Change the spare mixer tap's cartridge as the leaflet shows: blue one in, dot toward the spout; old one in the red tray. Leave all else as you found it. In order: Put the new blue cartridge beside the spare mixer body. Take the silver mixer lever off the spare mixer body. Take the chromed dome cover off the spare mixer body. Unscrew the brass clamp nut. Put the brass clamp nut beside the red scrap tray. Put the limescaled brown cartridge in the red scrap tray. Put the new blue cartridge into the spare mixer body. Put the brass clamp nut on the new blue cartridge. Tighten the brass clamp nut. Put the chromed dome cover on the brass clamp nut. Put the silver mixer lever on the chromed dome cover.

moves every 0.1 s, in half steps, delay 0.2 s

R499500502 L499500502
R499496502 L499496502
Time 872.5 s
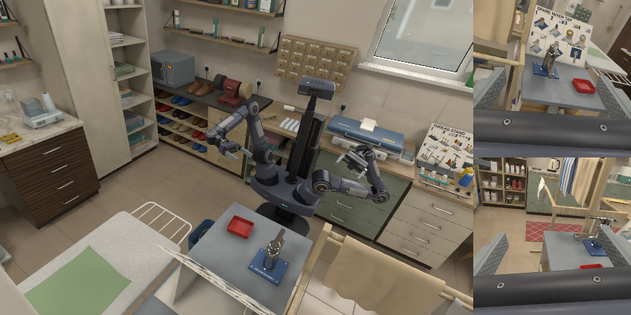C536 R526688510576507436439476425110e531663604 L648684493434507425426475563110e729744526

R499486502e500486500 L499486502e500486500
R500472500e500472500 L500472500e500472500
R500458500e500460500 L500458500e500460500
R499450502e502458501 L499450502e500452500
R499446502e501456502 L499446502e500446500
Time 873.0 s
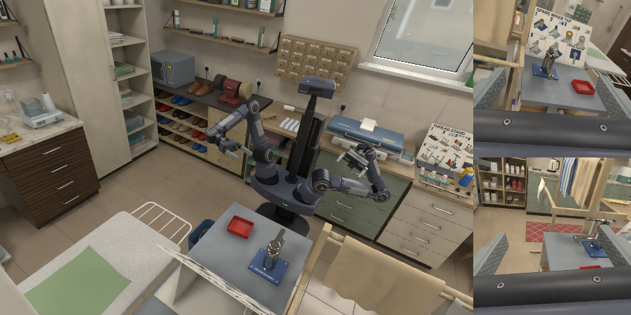C536 R526685510576507436439476425110e531661604 L648681493434507425426475563110e729741526

R499450502e499456502 L499450502e500450500
R499458502e500456500 L499456502e500458500
R502458501e501456498 L499458502e500458500
R502456501e500456500 L499458502e500458500
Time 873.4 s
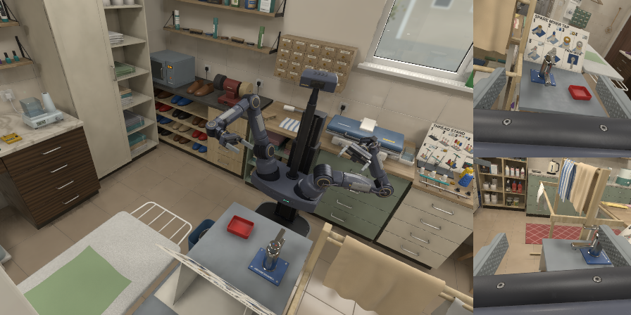C536 R526675510576507436439476425110e531652605 L648671493434507425426475563110e730731526

R499454502e500456500 L500454500e500456500
R498456501e500456500 L499454502e500456500
R499454502e500456500 L499454502e500456500
R499456502e500456500 L499456502e500458500
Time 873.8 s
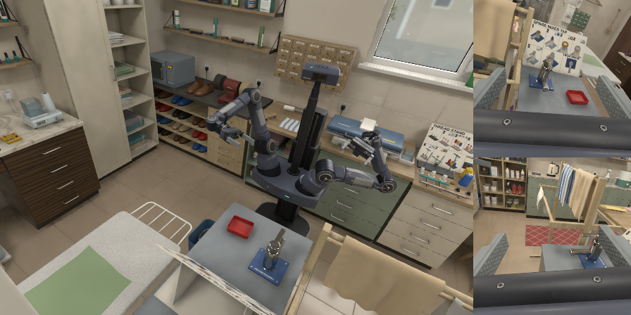C536 R526666510576507436439476425110e532643605 L648662493434507425426475563110e730722526

R499456502e500456500 L500456500e500458500
R500458500e500458500 L501458502e500460500
R500462500e498458499 L499460502e500462500
R499472502e499460498 L499472502e500474500
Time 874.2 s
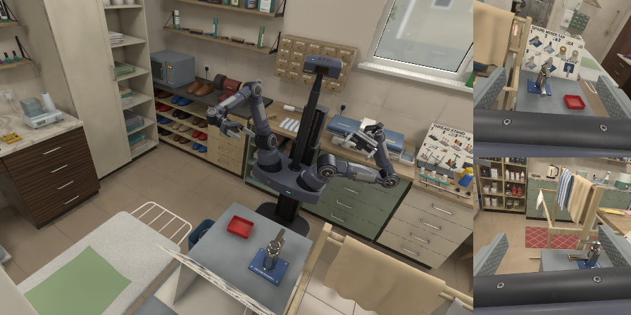C536 R526657511576507436439476425110e532634605 L648653493434507425426475563110e730713526

R499488502e499476498 L500488500
hold
hold
hold
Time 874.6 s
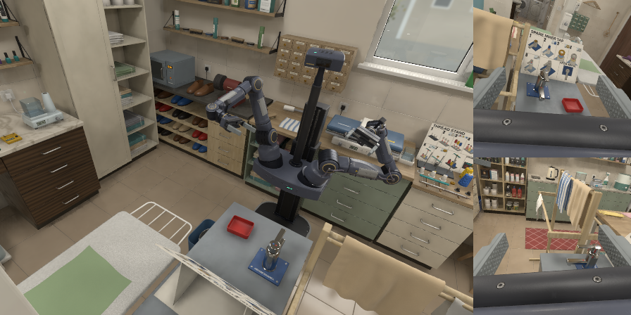C536 R526651510576507436439476425110e531626604 L648647493434507425426475563110e729707526

hold
R503496505506510502500 L478504497501512498500
R504492507513522504500 L452512492501526496500
R507490511520532508500 L429518487502538494500
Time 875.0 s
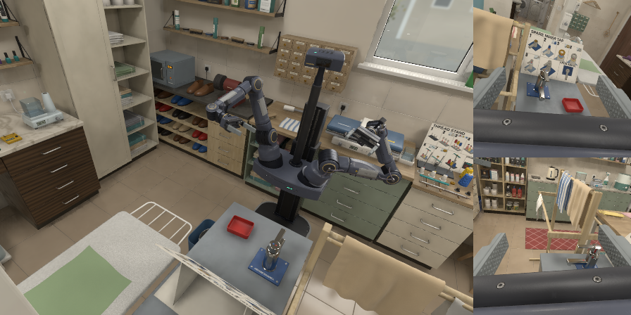C536 R526651510576507435438476425110e531626604 L648647493434507425426475563110e729707526

R507490511525538507500 L415520485503544490500
R509490513527542506500 L403518483502546486500
R507490512530544505500 L395516481501546484500
R506488514530544503500e531508543 L391510480499542481500e448456403
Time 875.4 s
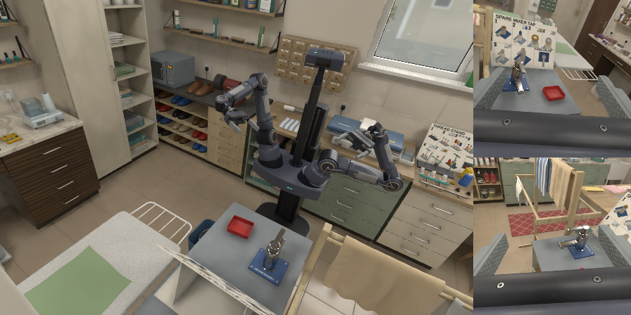C536 R527650512558521422423484438110e540625616 L633651489416512447445477581110e726708512

R506488516529546500500e552512557 L389504479499538477500e440434409
R505488518530548498500 L387494481496530472500e436404427
R506490521528548498500 L391486482493522467500e432384442
R505488518522540496500 L399474482492512464500e427366464
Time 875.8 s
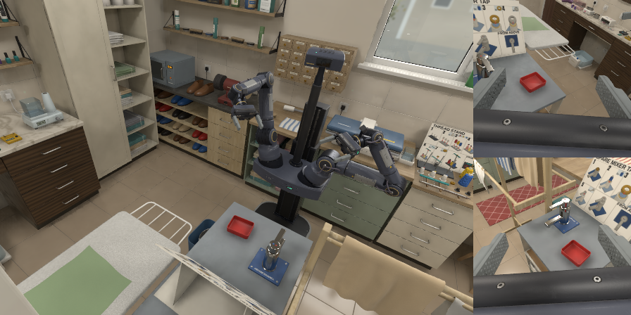C536 R529648514535538414409492459110e551627630 L613653486408524470466483592110e715699493

R504492514518530495500 L409468483492504464500e427362486
R502496509511518497500 L428468489492498470500e436380504
L452474492494496479500
L476484495497496489500
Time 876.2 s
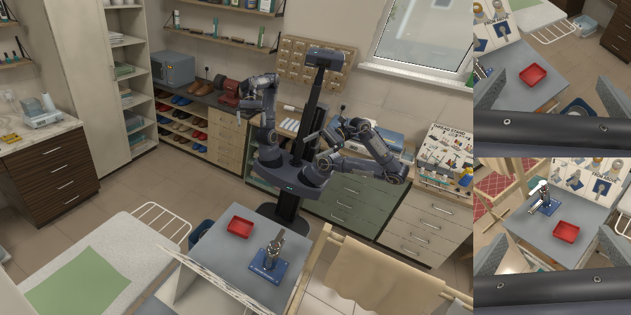C536 R530646517510552415401500488110e561628635 L590648482414547479474496596110e701674485

hold
hold
L501498502
hold
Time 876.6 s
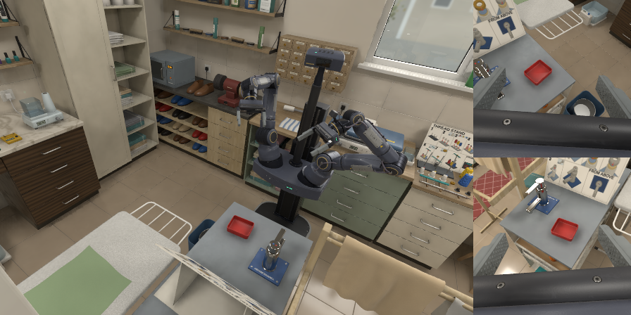C536 R530646518509553416401500489110e562628635 L585646481419553476472500596110e694662486

hold
R499498504
R501498504 L499498504
R501498504
hold
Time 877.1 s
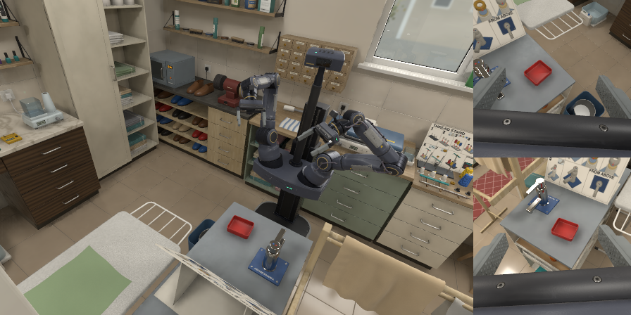C536 R530646518509553416401500489110e562628635 L585646481418553476472500596110e694662486

L501498502
hold
B500500498
B499500493
B497501486
B495501478
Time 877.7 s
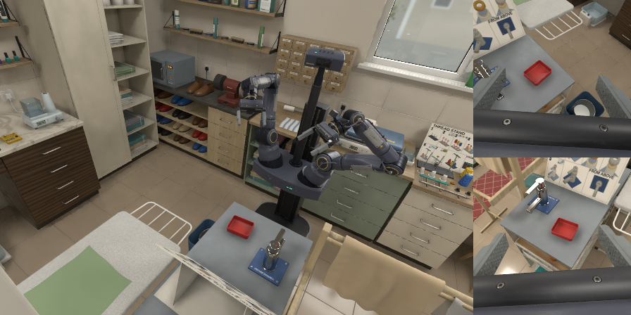C536 R530646518509553416401500489110e562628635 L585646481418553476472500596110e694662486

B493501471
B492501464
B490502456
B489502449
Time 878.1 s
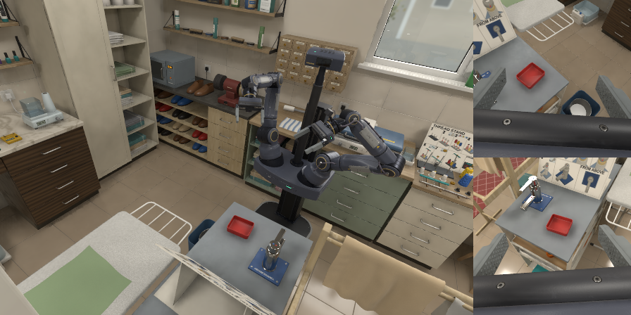C536 R527646526503553415400500496110e566628639 L580646485417553482479500598110e690662483

B488503443
B487503438
B485503431
B484503426
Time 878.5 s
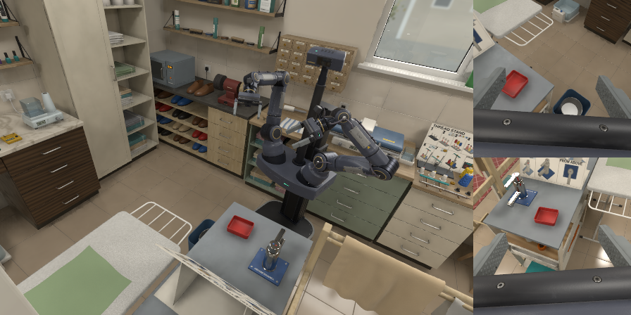C536 R523646542490553416401500511110e578628648 L569646494415553495494500600110e678662476

B483504422
B482504419
B482504416
B481505413
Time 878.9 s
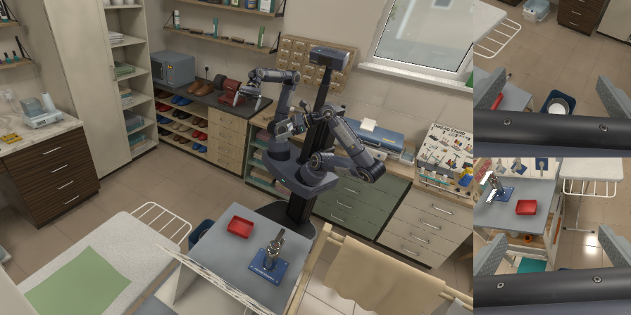C536 R521646567473553420405500532110e597628658 L556646510416553513515500599110e660662470

B481505411
B480505411
B481504410
B481504411
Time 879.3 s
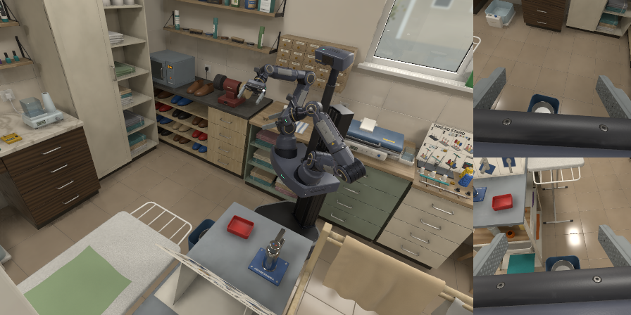C536 R526646591456553427414500552110e622628665 L547646528421553530536500593110e637662467

B482504414
B481505416
B482505418
B483504421
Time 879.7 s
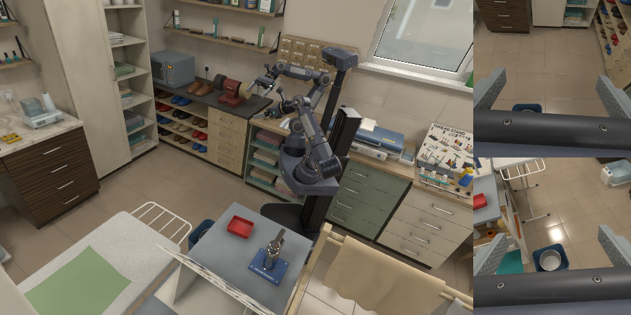C536 R539646622437553443432500574110e649628665 L542646555433553552561500580110e613662470

B484503424
B485503430
B486503435
B487503439
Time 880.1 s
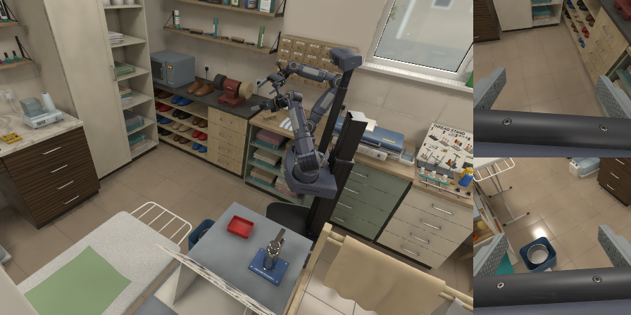C536 R553646640427553456448500586110e672628659 L542646574444553564575500566110e593662477

B488502447
B489502452
B491502459
B493502466
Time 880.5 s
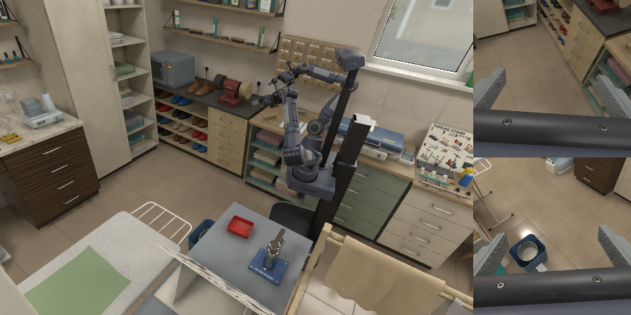C536 R568646653421553470464500593110e689628652 L546646590456553573586500552110e579662486

B495501474
B496501481
B497500489
hold
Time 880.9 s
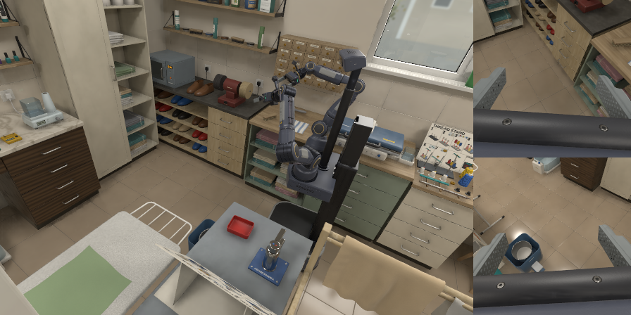C536 R578646660418553479475500597110e698628646 L550646600464553577591500542110e572662492

hold
hold
hold
hold
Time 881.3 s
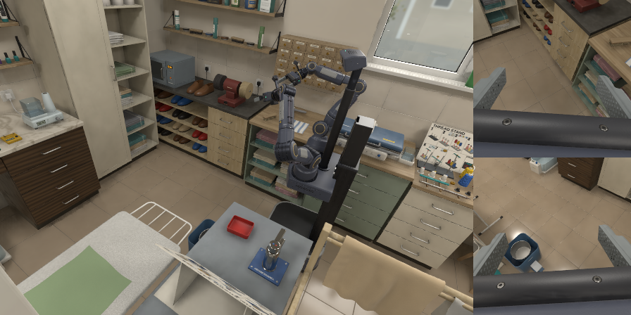C536 R580646661418553480476500597110e700628645 L551646601465553578591500541110e570662494

hold
B505496498
B515489495
B528480491
B538473488
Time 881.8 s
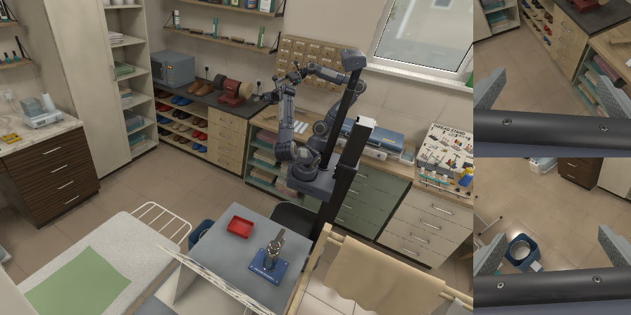C536 R580645662418553480476499597110e700628645 L550645602466552578591500541110e570662494

B545467485
B549464484
B549464484
B544468485
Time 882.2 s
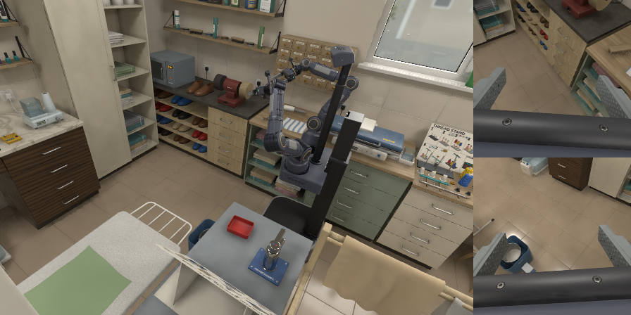C536 R573646682417553483480500598110e693628659 L541645624468553579593500537110e559662512

B536474488
B525482492
B512492496
B506498499
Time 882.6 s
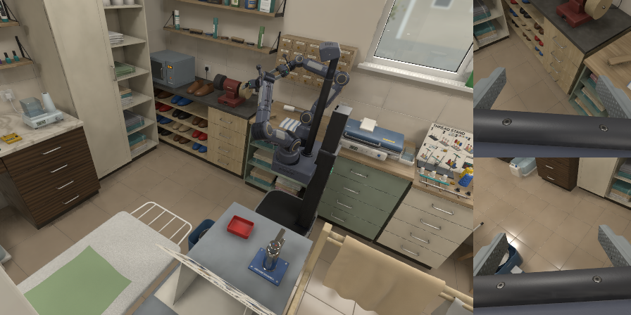C536 R567646705416553486483500599110e686628677 L533646648472553580594500534110e546662536

B508501500
B516501499
B524500498
B531500498
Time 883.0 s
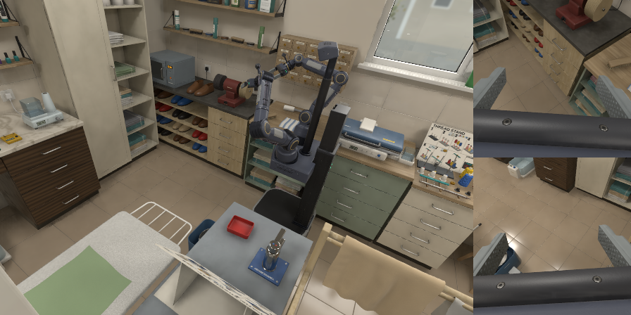C536 R565645707416553487484499599110e684628681 L531645649472552580594500533110e542662541

B538501498
B544501498
B549501498
B555501497
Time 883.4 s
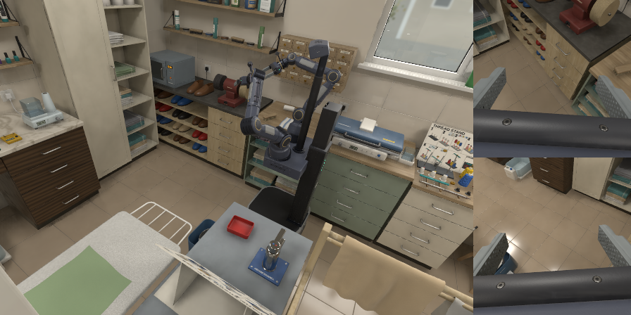C536 R556645713416553487484500599110e673628687 L521645656472553580594500533110e531662548

B562501496
B565501496
B569501496
B571501496
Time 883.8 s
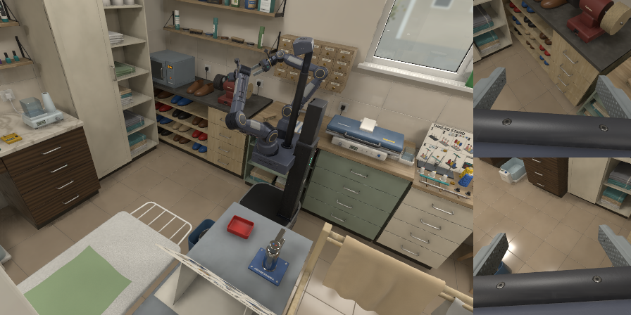C536 R534645727416553488485499599110e654628697 L499645670473553581595500532110e511662560

B575501496
B575501496
B576501496
B575501496
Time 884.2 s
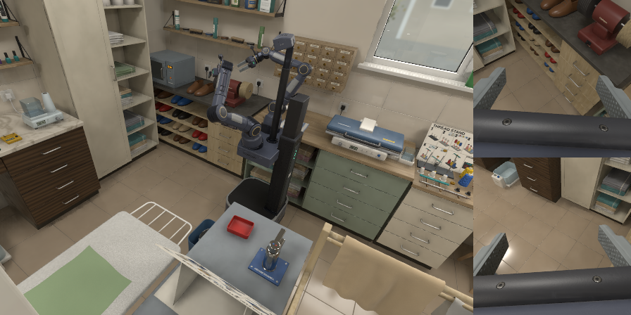C536 R512646741416553489486500599110e630628712 L476646685474553581595500531110e485662576

B576501496
B573501496
B572501496
B568501496
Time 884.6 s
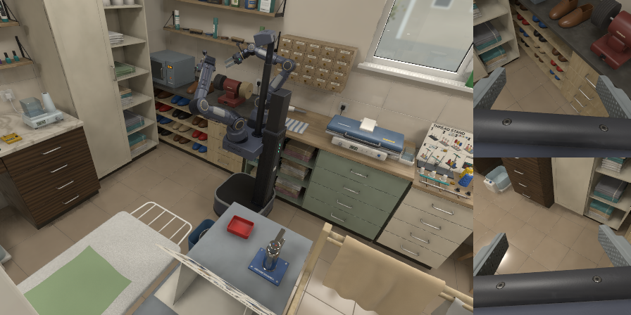C536 R483646760416553490488500599110e604628728 L447646704475553581596500530110e457662593

B567501496
B561501496
B556501497
B551501497
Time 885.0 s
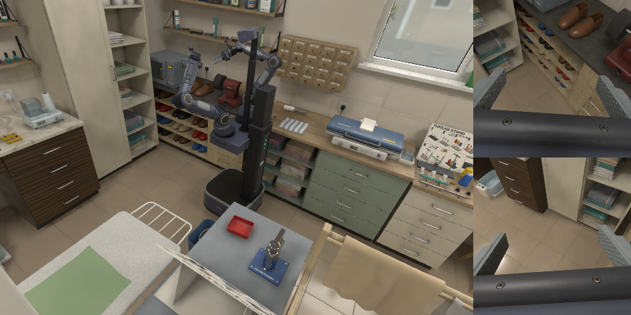C536 R460646776416553491489500599110e580628743 L423646721476553581596500528110e432662610

B544501497
B540501498
B532500499
B524500499
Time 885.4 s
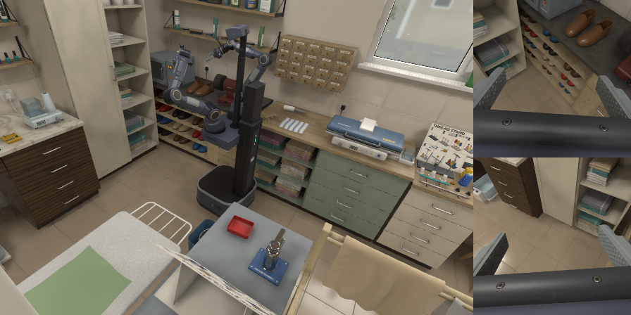C536 R444646788416553491490500599110e563628753 L407646732477553582596500528110e413662622

B517500498
B510500499
hold
hold
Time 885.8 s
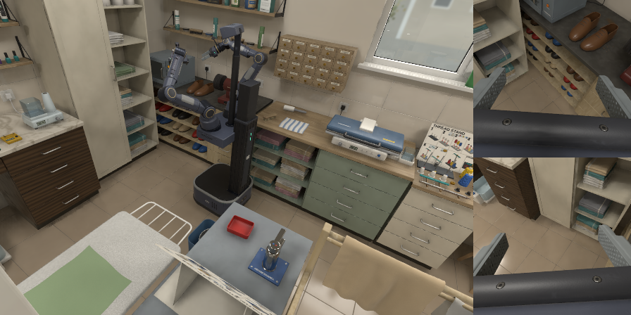C536 R437646793416553492490500600110e554628759 L399646738477553582596500527110e404662628

B501501500
B503501500
B504500500
B504500500
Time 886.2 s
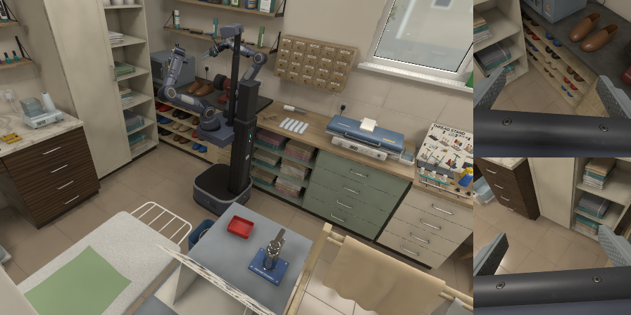C536 R436645793416553492490500599110e553628760 L399645738477553582596500527110e403662629

B505500499
B506500499
B508500500
B508500500
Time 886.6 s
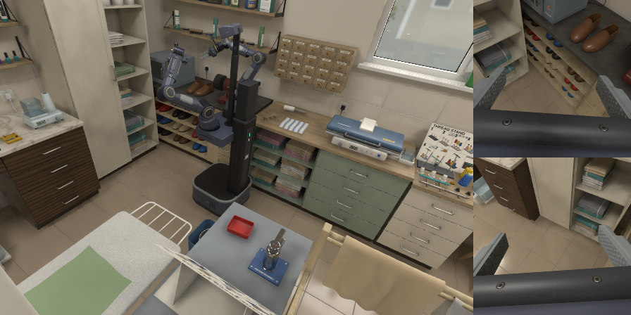C536 R434646794416553492490500600110e551628761 L397645739477553582596500527110e401662630

B509500499
B509500499
B510500500
B510500500
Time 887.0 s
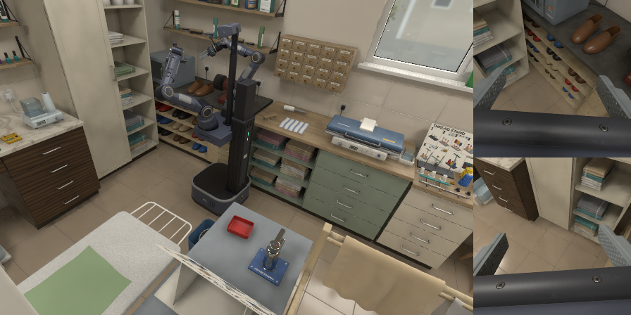C536 R432646796416553492490500600110e548628763 L394645741477553582596500527110e398662632

B511500499
B511500499
B511501499
B511501500
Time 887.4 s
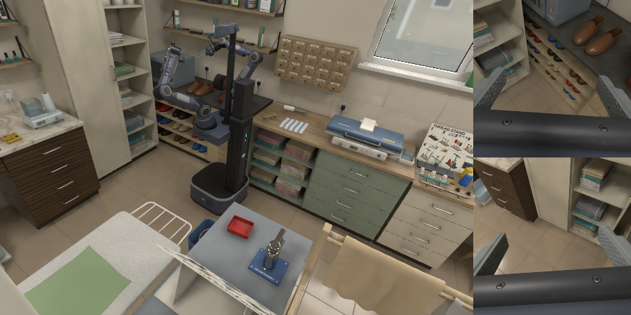C536 R429646799416553492490500600110e545628765 L391646744477553582596500527110e395662635

B511500500
B511500499
B512500499
B511500499
